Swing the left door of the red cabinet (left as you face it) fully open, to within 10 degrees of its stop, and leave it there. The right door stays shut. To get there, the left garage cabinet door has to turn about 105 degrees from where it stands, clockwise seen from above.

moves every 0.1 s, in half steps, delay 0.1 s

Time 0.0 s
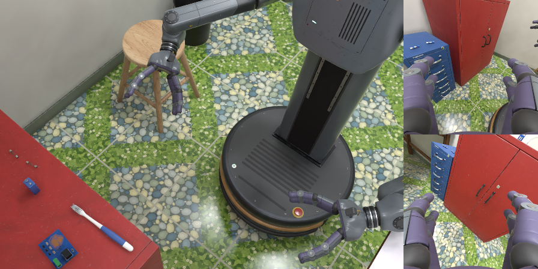C559 R470784456476533408410457508151t522413676i522587676m478587676r478413676e585724537 L580781347405531496494496600151t522588676i522412676m478412676r478588676e720698391

hold
Re494492515
Re482478536
Re474470550
Re470466552
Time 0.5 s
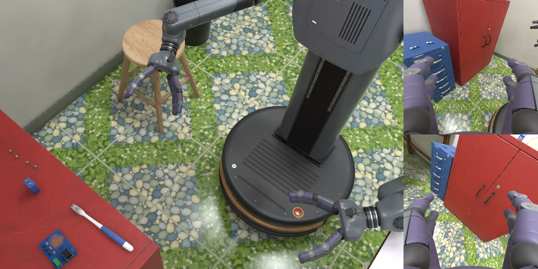C559 R470784456476533408410457508151t522413676i522587676m478587676r478413676e583722541 L580781347405531496494496600151t522588676i522412676m478412676r478588676e720698391

Re468466548
Re465466545
Re465466541
Re466468537
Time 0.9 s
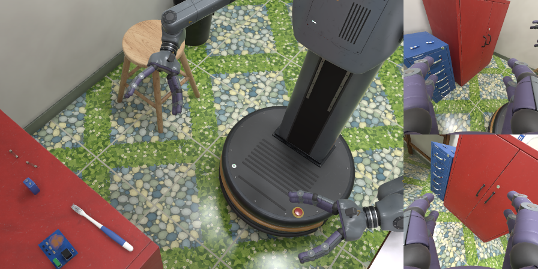C559 R470784456476533408410457508151t522413676i522587676m478587676r478413676e576715552 L580781347405531496494496600151t522588676i522412676m478412676r478588676e720698391

hold
hold
hold
R497502490500502498500t500506500i500494500m500494500r500506500 L499498494
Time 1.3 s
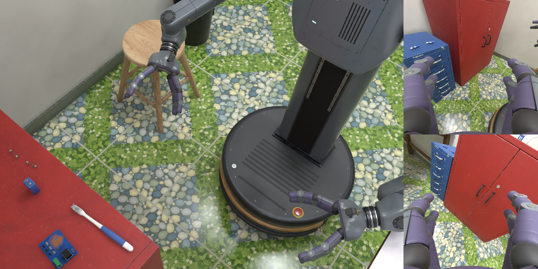C559 R470784456476533408410457508151t522413676i522587676m478587676r478413676e572711557 L579781347405531496494496600151t522588676i522412676m478412676r478588676e720698391

R492504481497504494500t500512500i500488500m500488500r500512500e484504500 L497496488500498498500
R483508464495506491500t500511500i500489500m500489500r500511500 L493492479499494496500
R475512449494510487500t500509500i500489500m500489500r500511500 L490488471501492494500
R470514435494512483500t500506500i500489500m500489500r500511500 L487484463501492492500
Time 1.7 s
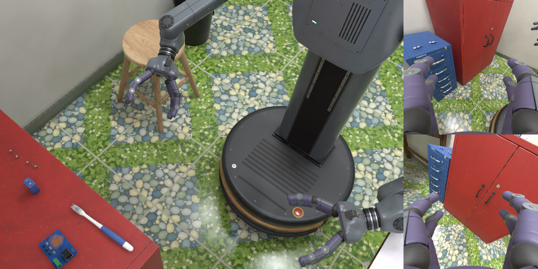C559 R467785450475531408408462512132t522424676i522575676m478575676r478425676e568712556 L579779344406532493491496600151t522588676i522412676m478412676r478588676e719698390

R467514428494514481500t500505500i500489500m500489500r500511500 L487484457501492492500
R462514426493514479500t500505500i500489500m500489500r500511500e436518488 L484482456501490492500
R460512426495514478500t500507500i500489500m500489500r500511500e426512491 L484482454501490492500
R458512427495514478500t500508500i500489500m500489500r500511500e418508490 L486482455499490490500
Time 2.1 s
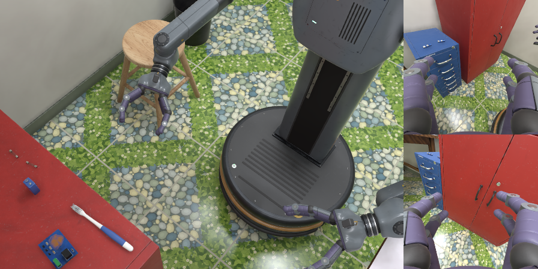C559 R459788434470530409405477523111t522432676i522562676m478562676r478438676e557718552 L575776334409538487485496599151t522588676i522412676m478412676r478588676e719697386

R459512429497514478500t500509500i500489500m500489500r500511500 L486482455499490490500
R457510429499512480500t500509500i500489500m500489500r500511500 L486482455501490492500
R455510431500512482500t500509500i500489500m500489500r500511500 L486482455501490492500
R461510444502510486500t500509500i500488500m500488500r500512500 L487486463499492492500
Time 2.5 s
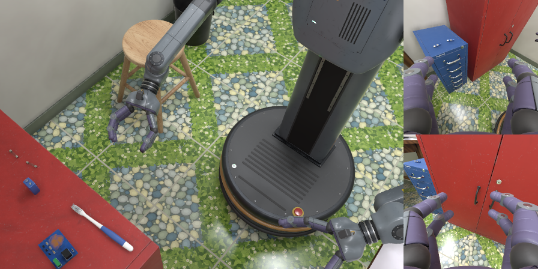C559 R449791418467533412406493533087t522443676i522549676m478549676r478451676e537719549 L573772324412544481477497597151t522588676i522412676m478412676r478588676e717695380

R470508457504506487500t500509500i500488500m500488500r500512500 L491490473499494494500
R475506463505504489500t500511500i500488500m500488500r500512500 L493490477499494496500
R475506465503504492500t500512500i500494500m500494500r500506500 L493490477499494496500
R476510471505504493500t500512500i500495500m500495500r500505500 L493492479501496496500
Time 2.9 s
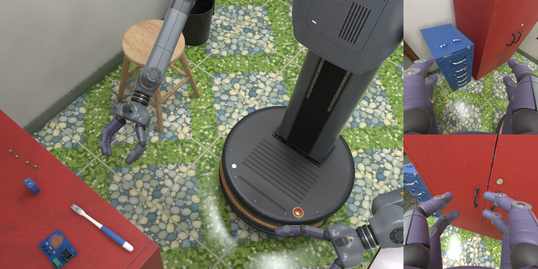C559 R442793408466538414407501537060t522456676i522535676m478535676r478465676e511709545 L571770317416548476472499596151t522588676i522412676m478412676r478588676e715694375

R481508474507502495500t500502499i500496499m500496499r500504499 L494492481501496496500
R477508477510502497500t500510497i500482495m500482495r500518495 L496492480499496496500
R481510474507500495500t500505500i500499500m500499500r500501500 L494492483499496496500
R482508472507500495500t500511498i500488497m500488497r500512497 L494492483499496496500
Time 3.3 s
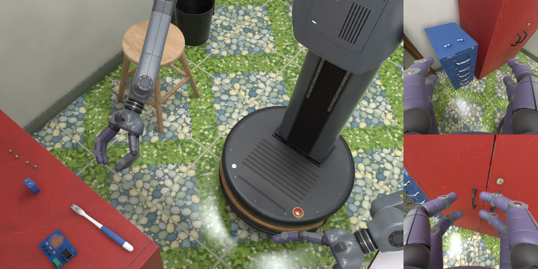C559 R437795402465543417408502540039t522466675i522524674m478524674r478476674e493699536 L569768313418551474469499595151t522588676i522412676m478412676r478588676e714693371

R487510473510500497500t500500501i500508502m500508502r500492502 L494494483500496498500
R485508476510500499500t500499501m500507501r500493501 L496494482500496498500
R489512479510498499500i500509502 L496494486502496498500
R492510483508498499500 L497494488500498498500
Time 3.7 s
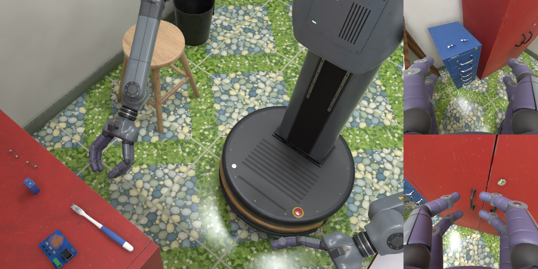C559 R434797396466548419408501540041t522469676i522529676m478529675r478471675e484695527 L568767309420552471466500594151t522588676i522412676m478412676r478588676e712692369

R494506487506500499500 L497496492500498498500
hold
R500500498
L500500500
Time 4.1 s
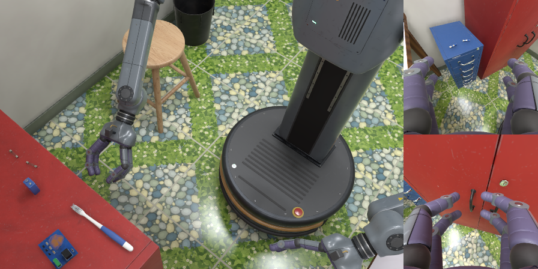C559 R433798394466551421408500540043t522469676i522531676m478531676r478469676e481692522 L567766308421553471465500594151t522588676i522412676m478412676r478588676e711692367

R500500500
hold
hold
R500504500
R500512500e498510498 L500498500e503496492
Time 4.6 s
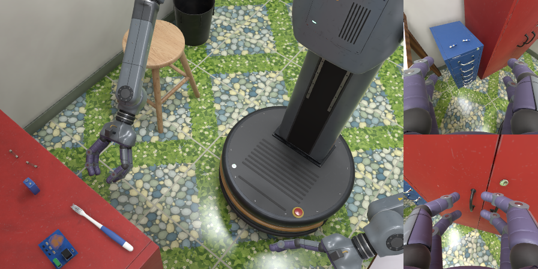C559 R433799394466551421408500540043t522469676i522531676m478531676r478469676e481692522 L567766307421553471465500594151t522588676i522412676m478412676r478588676e711692367

R500522500e498520500 L500498500e505498489
R500528500e498528502 Le507502489
R500530500e500532502 Le507504491
R500534500e500534500 Le507504491
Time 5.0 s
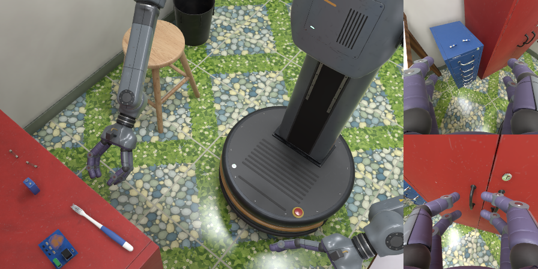C559 R433804394466551421408500540043t522469676i522531676m478531676r478469676e480696522 L567766307421553471465500594151t522588676i522412676m478412676r478588676e712692365

R500538500e500536500 Le507504491
R500538500e500538500 Le507506491
R500536500e500536502 Le505504493
R500532500e500532500 Le505504493
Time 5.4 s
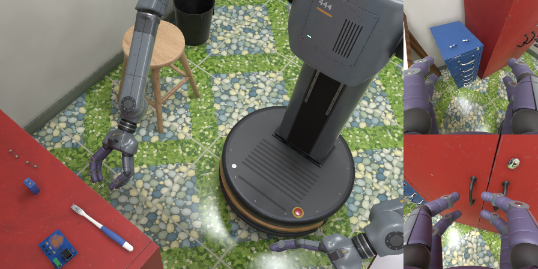C559 R433812394466551421408500540043t522469676i522531676m478531676r478469676e480705522 L567766307421553471465500594151t522588676i522412676m478412676r478588676e713693364

R500528500e500528500 L500500500e503506496
R500522500e500522500 Le504506498
R500514502e498514498 L500500500
R500508502e500508500
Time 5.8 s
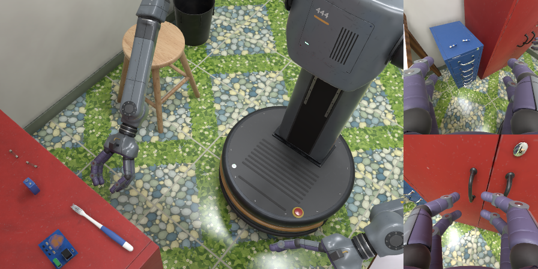C559 R433818394466551421408500540043t522469676i522531676m478531676r478469676e480711522 L567766307421553471465500594151t522588676i522412676m478412676r478588676e714694362

R500502500
hold
hold
R499504494t500503500i500498500m500498500r500502500
R497508488t500505500i500495500m500496500r500504500
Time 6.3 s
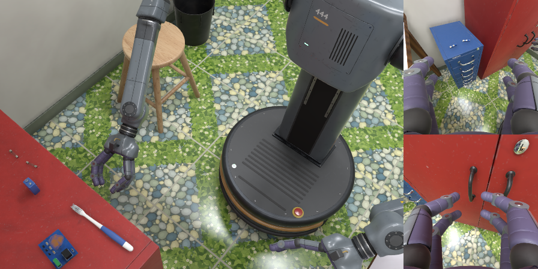C559 R433819394466551421408500540043t522469676i522531676m478531676r478469676e480712522 L567766307421553471465500594151t522588676i522412676m478412676r478588676e714694362

R491516479t500505500
R488522469t500505500i500495500m500496500r500504500e491514463
R488524465500498502500i500496500m500496500r500504500e490514455
R486522466t500501500i500499500m500499500r500500501e495518458
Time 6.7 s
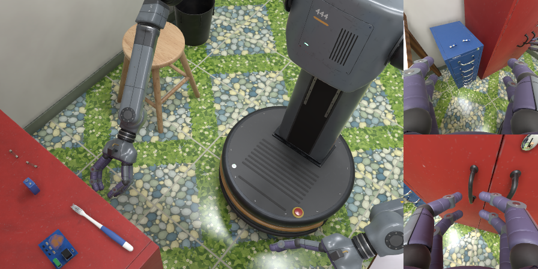C559 R431822390466551421408501540033t522474676i522526676m478528676r478472676e480715517 L567766307421553471465500594151t522588676i522412676m478412676r478588676e714694362

R486524470t500506498i500491497m500492498r500508498e499522462
R488520471t500503500i500497500m500498500r500503500e502520466
R491516477t500504500i500496500m500497500r500505500e502516471
R494512481t500503501i500498501m500498501r500503501e501512478
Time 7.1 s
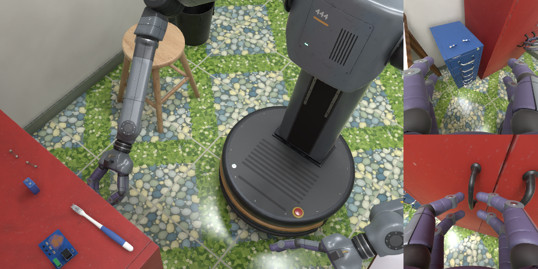C559 R428827382467551421408500539021t522479675i522520674m478522675r478478675e479719508 L567766307421553471465500594151t522588676i522412676m478412676r478588676e714694362

R495508489t500504501i500497501m500497501r500504501e500510486
R495504493t500504500i500496500m500497500r500504500e501504492
R498502496t500505500i500496500m500496500r500505500e501502494
R499502496t500506500i500495500m500495500r500505500e501504496
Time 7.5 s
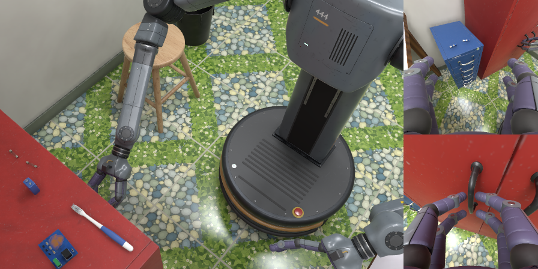C559 R427829379466551421408500539015t522483676i522518676m478520676r478481676e480721505 L567767307421553471465500594151t522588676i522412676m478412676r478588676e714694362

Rt500505500i500496500r500505500e499502496
R500502498t500505500i500495500m500496500r500505500
Rt500505500i500495500m500495500r500505500
Rt500505500i500495500m500495500r500505500
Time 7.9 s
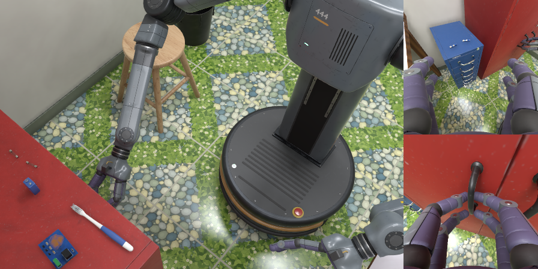C559 R426829379466551421408500539004t522490676i522513676m478515676r478487676e480722504 L567766307421553471465500594151t522588676i522412676m478412676r478588676e714694362

Rt500503500i500495500m500501500r500501500
Rt500505498i500493497m500492497r500509497
Rt500507496i500490495m500489495r500512495
R502500504500502498500t500503498i500496498m500494498r500506498
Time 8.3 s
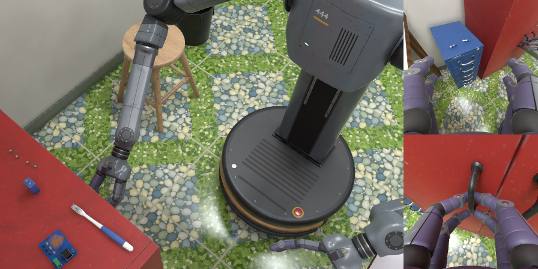C559 R427829379466551421408500539000t522493676i522509676m478514676r478489676e480722504 L567766307421553471465500594151t522588676i522412676m478412676r478588676e714694362

R507500507500504498500i500497498m500495498
R514500516500506500500t500502499r500505498e500496516
R525500523500506500500e503496526
R536500530502508500500e504492530
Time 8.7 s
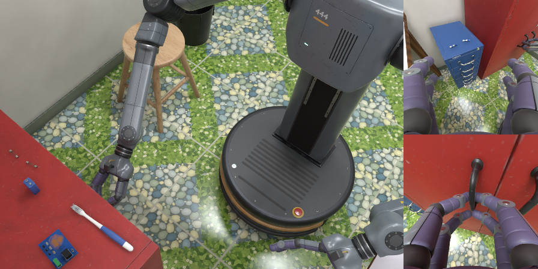C559 R429829381464551422409500542000t522494676i522510676m478511675r478493675e479721505 L567767307421553471465500594151t522588676i522412676m478412676r478588676e714694362

R547500536502512500500t500506498i500490496m500493498r500507497e504490534
R564502546502514500500t500507497i500486494m500491497r500508496e505488540
R577502549502516500500i500485493m500491496r500509496e507490539
R586502546502518498500t500507496i500484493m500490495r500510495e508496533
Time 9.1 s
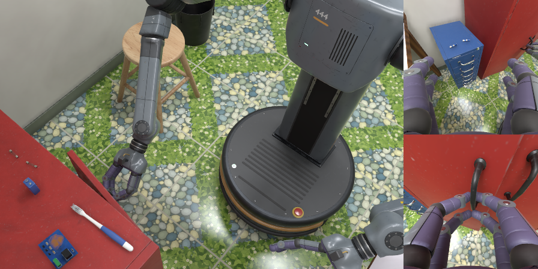C559 R439829389457553427413500550000t522496675i522511676m478509674r478494675e480719512 L567767307421553471465500594151t522588676i522412676m478412676r478588676e714694362

R589500537502520498500t500508496m500489496r500511495e509502525
R593500531502522500500t500509496i500485494m500488495r500512494e512510515
R594500526502522500500t500510495i500485493m500487494r500513493
R597500518504522498500t500510495i500483492m500486494r500515493
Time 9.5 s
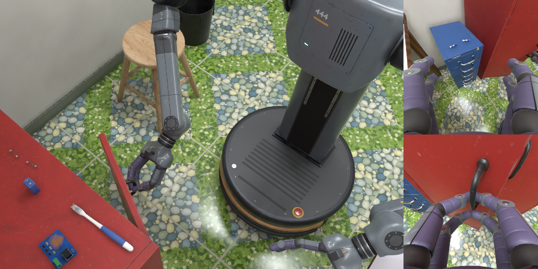C559 R459829398447555435422499563000t522497675i522508675m478508674r478494674e482718518 L567766307421553471465500594151t522588676i522412676m478412676r478588676e714694362

R598500512504522498500t500511495i500483492m500485493r500516492
R599500506504520498500t500511495i500482492m500484493r500517492
R599500500502520500500t500511494i500482491m500483492r500518491
R598500492502522500500t499512494i500481490m500482491r500519490
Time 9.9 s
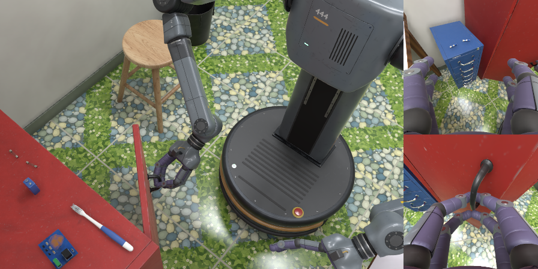C559 R480829400439558446433499574000t523499674i522506675m478508674r478494674e486725516 L567766307421553471465500594151t522588676i522412676m478412676r478588676e714694362

R599498485504522498500i500480490m500481491r500520490e535562455
R596498480504522498500t499512493i500479489m500480490r500521488e540564447
R593498474504522498500t500513493m500479490r500523488e553568445
R594498466504522498500t500513493i500479489m500478489r500524487e579580456
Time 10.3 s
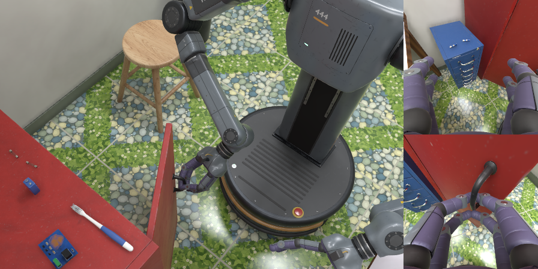C559 R501829397433561459446498584000t522500673i522505674m478508673r478494674e493738508 L567767307421553471465500594151t522588676i522412676m478412676r478588676e714694362

R592498460504522498500t500514492i500478488m500477488r500525486e607586466
R589498454502524498500i500475485m500475487r500526485e623582466
R585500451502524498500t500515491i500469481m500474486r500527484e612564446
R580500446504522498500t500516491i500467481m500473486r500528484
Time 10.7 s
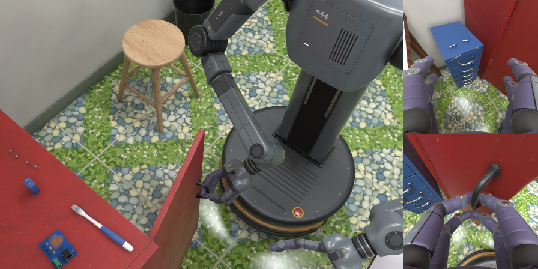C559 R518829390429564471460497592000t522500673i522510677m478508674r478495674e514756499 L567766307421553471465500594151t522588676i522412676m478412676r478588676e714694362

R577500440504522498500t500518490i500466480m500472485r500529483
R571500437504522498500t500518489i500465478m500471483r500530482e599526421
R563498438501520496500t500519489i500463477m500470483r500531481e606518432
R552500445501516496500t500520488i500462476m500469482e587506437
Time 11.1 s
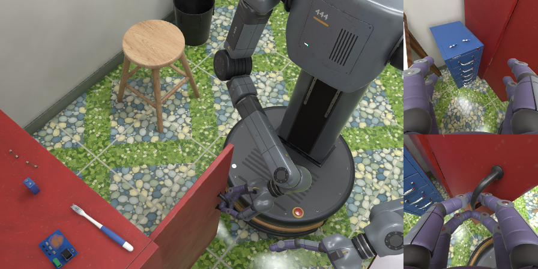C559 R536829376426567488478494597000t523499673i522511677m478507674r478495674e535764481 L567767307421553471465500594151t522588676i522412676m478412676r478588676e714694362

R540500451501514496500t499518490i500465479m500472484r500529483
R529500460501512496500t499511493i500474485m500481490r500520489
R522500467500508498500t499505497i500483491m500490495r500511494
R515500478500504498500t500498500i500493496m500500499r500501499
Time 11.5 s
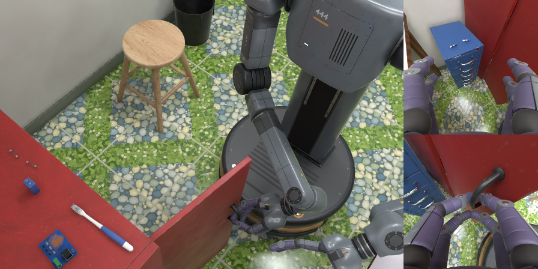C559 R544829366427569497489493599000t522498673i522511677m478508674r478494674e551764467 L567767307421553471465500594151t522588676i522412676m478412676r478588676e714694362

R508500487500502498500t500497500i500496497m500503500r500499499
Rt500498500i500497498r500499500
R498500500498500500500
R498500500
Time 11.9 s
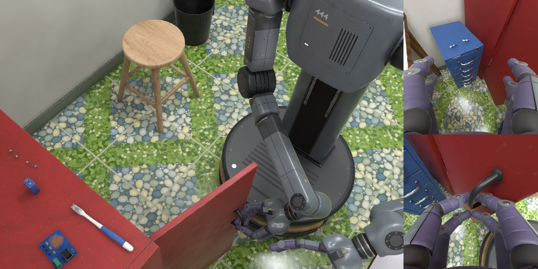C559 R546829363428569498491493599000t522494674i522510676m478511674r478493674e554762463 L567767307421553471465500594151t522588676i522412676m478412676r478588676e714694362

Rm500499500r500501500
Rt500492502i500499501m500501502r500500502
hold
Rt500494501m500499501r500501501
R498500500t500497500i500498499m500497500
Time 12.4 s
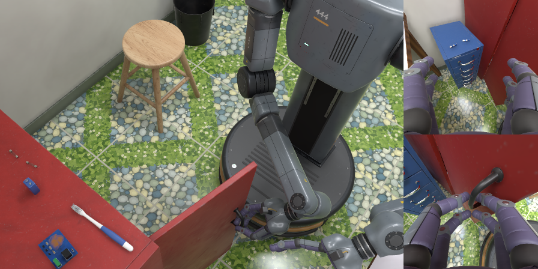C559 R546829363428569498491493599003t522488675i522510677m478512676r478492676e554763463 L567767307421553471465500594151t522588676i522412676m478412676r478588676e714694362

Rt500498500i500498499m500496500
Rt500498500m500496500r500501500
Rt500503498i500493497m500493497r500508497
Rt500516492i500476487m500477487r500525486
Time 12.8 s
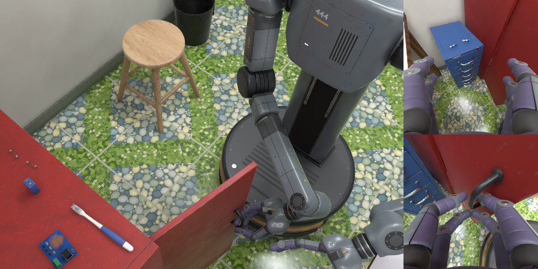C559 R546829363428569498491493599004t522485676i522508676m478509676r478492676e554763463 L567767307421553471465500594151t522588676i522412676m478412676r478588676e714694362

Rt500514494i500480489m500480489r500521488
R502498500t500504498i500497496m500493495r500507494
R504498499t500494502i500512502m500507500r500491500
R506498501t500491502i500517503m500512501r500486501
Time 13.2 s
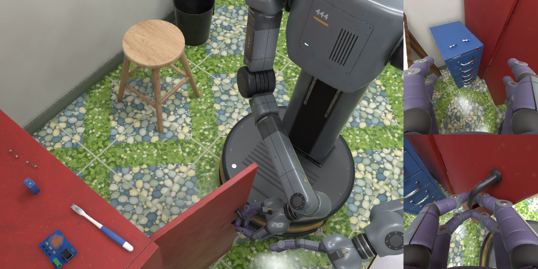C559 R546829363428569498491493599000t522489673i522504673m478508674r478493674e554763463 L567767307421553471465500594151t522588676i522412676m478412676r478588676e714694362

R504500501e495498495
R504500499e487496492
R502500500t500499500e489498491
R504500501i500501500
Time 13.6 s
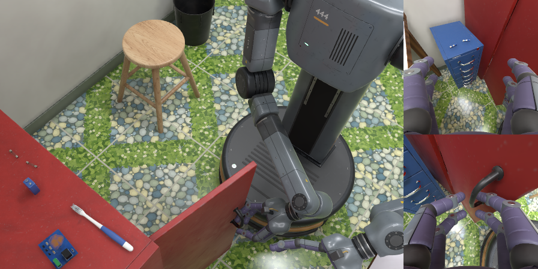C559 R547829363428569498490493599020t522480675i522519676m478519676r478481676e553762462 L567766307421553471465500594151t522588676i522412676m478412676r478588676e714694362

R506498501t500501500r500501500
R512496498500498500500m500499500r500501500e495498493
R524494497500494500500t500498501i500502500m500502500r500498500e493496493
R536492495500490500500r500498500e495496493
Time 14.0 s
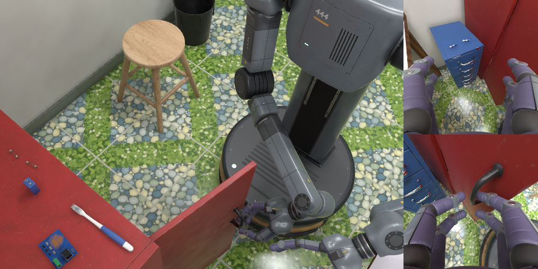C559 R549828363428569497489493599020t522481675i522520676m478519676r478481676e552762461 L567766307421553471465500594151t522588676i522412676m478412676r478588676e714694362

R545490490500482500500t500495500i500504499m500505500r500495500
R547490486500474500500t500497500i500503500e511504511
R544492484500470500500t500495500i500505500m500505500r500495500e519508524
R538492483500468500500i500504500r500496500e518510528
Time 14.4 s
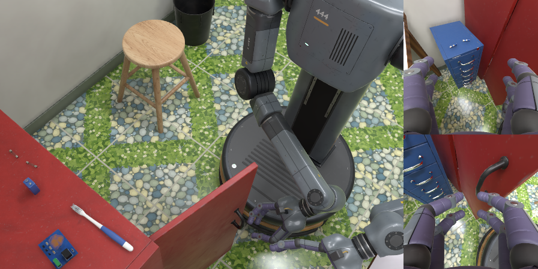C559 R559826360429569486474493596028t522476676i522523676m478524676r478476676e552762461 L567767307421553471465500594151t522588676i522412676m478412676r478588676e714694362

R532492482500468500500t500495500i500506500m500505500r500494500e507508525
R526492481500470500500m500504500r500496500
R520494483500472500500t500495500i500506500m500506500r500494500
R514496486500476500500r500496500
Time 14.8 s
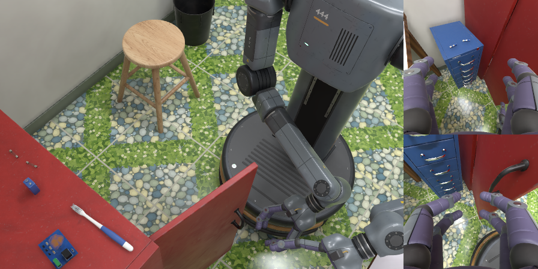C559 R566825356434569470453493588039t522471676i522529676m478529676r478471676e554763466 L567766307421553471465500594151t522588676i522412676m478412676r478588676e714694362

R511498491500482498500t500493500i500507500m500507500r500493500
R505498493500490498500t500493500i500507500m500507500r500493500
R503498496500494500500r500495500
hold
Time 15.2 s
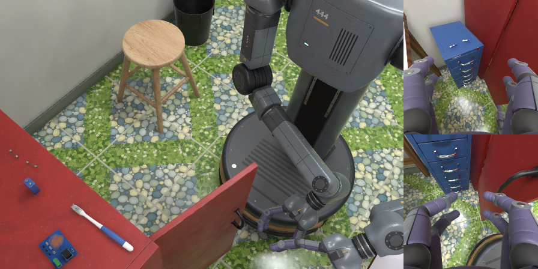C559 R568824353438569463443493582055t522463676i522537676m478537676r478463676e551764468 L567766307421553471465500594151t522588676i522412676m478412676r478588676e714694362

hold
hold
hold
hold
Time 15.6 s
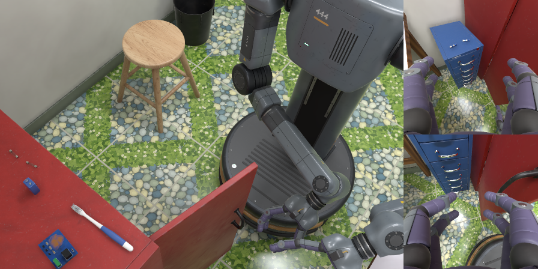C559 R568824353439569462442493581058t522462676i522538676m478538676r478462676e551764468 L567766307421553471465500594151t522588676i522412676m478412676r478588676e714694362

hold
hold
hold
hold
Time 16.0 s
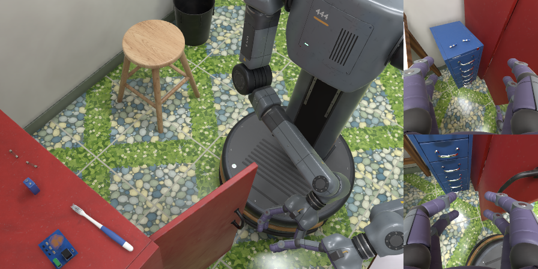C559 R568824353439569462442493581058t522462676i522538676m478538676r478462676e551764468 L567766307421553471465500594151t522588676i522412676m478412676r478588676e714694362

done
